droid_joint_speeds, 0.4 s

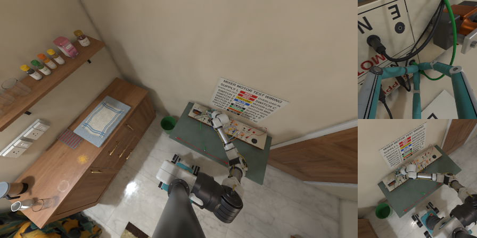R joints 39 21 -58 82 39 -47 10, 715 25 831, 49 47 -73, 58 46 68, 2, tips 0 -4 196, 9 2 198, -8 3 198. Torso joints 455. Base. Camera 32 22 1958, 37 20 -91, 46 -89 0

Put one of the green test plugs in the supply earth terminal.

[0.17, -0.10, -0.07, -0.11, 0.09, -0.32, 0.02, 0.86, 0.000, -0.024, 0.004, 0.017, 0.011, 0.005, -0.018, 0.010, 0.005, 0.000, 0.000, 0.000, 0.000]
